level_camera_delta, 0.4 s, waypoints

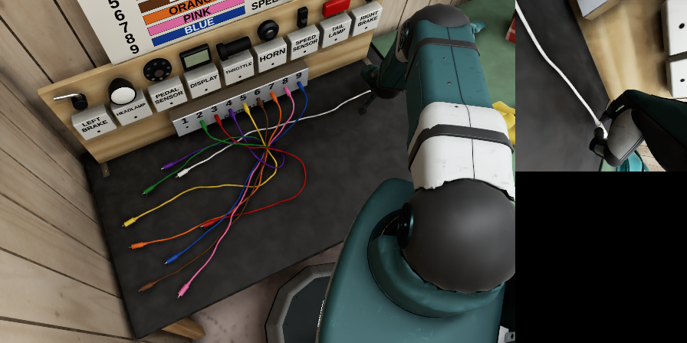R 323 961 746, 44 88 16, -36 1 93, 1, tips 18 35 106, 18 57 108, 6 44 63. Base. Camera 990, -4 90 44, 100 4 0

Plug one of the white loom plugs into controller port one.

R437452458491481494499t502514493i503488493m500500500 B501500501
